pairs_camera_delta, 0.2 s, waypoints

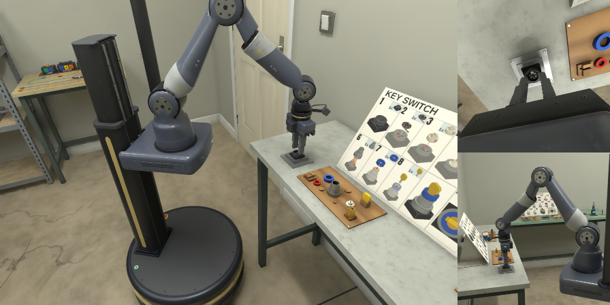R 251 -19 1027, 5 84 55, 36 50 -79, 28. Base. Camera 1417, -6 -83 -55

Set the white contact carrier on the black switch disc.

position x=+7 y=-7 z=-30 rotation rx=+0.3 ry=+5.6 rz=+1.5 | base forward=+0 left=+0 turn_left=+0.0
